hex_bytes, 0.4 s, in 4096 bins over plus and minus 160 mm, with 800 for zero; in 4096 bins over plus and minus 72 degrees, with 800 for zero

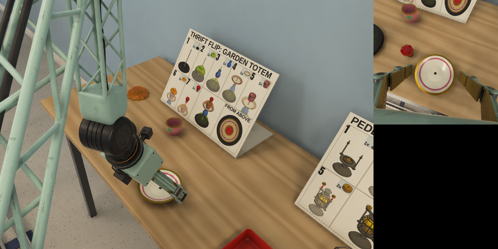R -73 781 663, 27 90 35, 79 0 -61, 155. Base. Camera 807, 1 64 77, 100 -1 0

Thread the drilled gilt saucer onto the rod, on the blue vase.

800800800800800800598800800800
